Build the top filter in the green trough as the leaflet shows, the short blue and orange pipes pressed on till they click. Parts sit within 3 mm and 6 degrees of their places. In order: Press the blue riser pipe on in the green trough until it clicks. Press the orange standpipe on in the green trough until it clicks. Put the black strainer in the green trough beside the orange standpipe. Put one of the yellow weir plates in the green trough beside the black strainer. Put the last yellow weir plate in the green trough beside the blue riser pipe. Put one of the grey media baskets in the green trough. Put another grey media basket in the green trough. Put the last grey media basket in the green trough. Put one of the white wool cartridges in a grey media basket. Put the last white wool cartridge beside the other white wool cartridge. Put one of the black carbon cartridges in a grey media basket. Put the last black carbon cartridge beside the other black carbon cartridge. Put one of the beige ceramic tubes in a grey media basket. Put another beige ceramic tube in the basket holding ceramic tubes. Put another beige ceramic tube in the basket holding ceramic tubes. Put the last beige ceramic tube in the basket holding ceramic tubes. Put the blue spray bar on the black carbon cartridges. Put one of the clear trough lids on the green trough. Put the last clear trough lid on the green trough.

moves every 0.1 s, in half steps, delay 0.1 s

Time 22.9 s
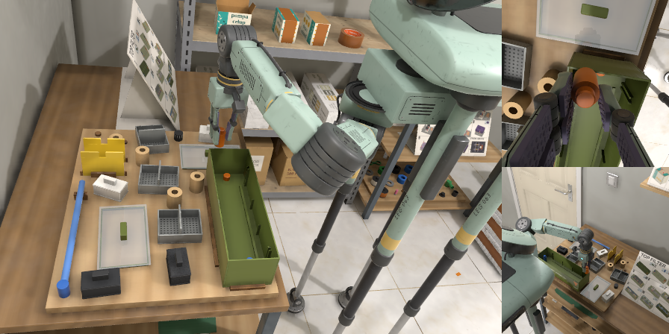C539 R507652463499600500594501534024e548601384

R530502491
R514508496
R503510499501498498500
R500508500
R500504500500500500500
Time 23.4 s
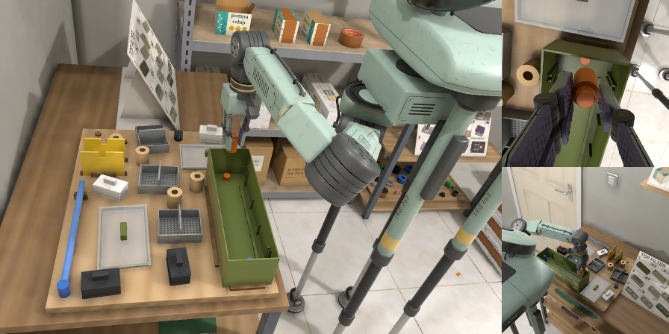C539 R513653461500600500594500535024e553602380

R500502500
hold
hold
R500524500
R499550497
R499570497e498524493
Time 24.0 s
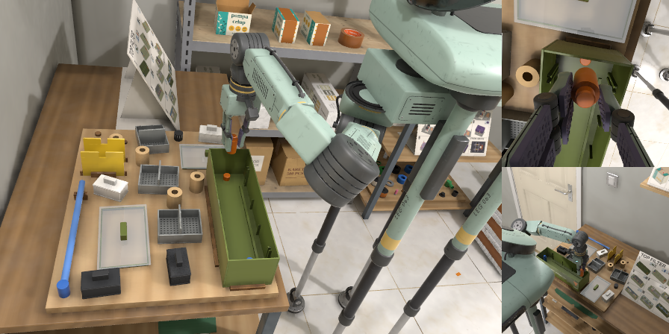C539 R513655461500600500594500535024e553604380

R501574498e498524493
R500562500
R500548500
R500534500
R500522500
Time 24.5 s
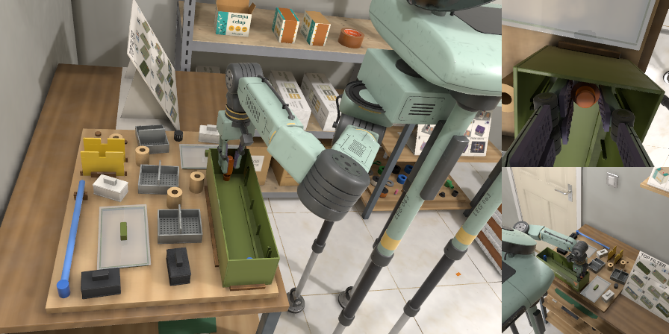C539 R513672460500600500594500535024e551610379

R500520500
R500522500
R500514500
hold
hold
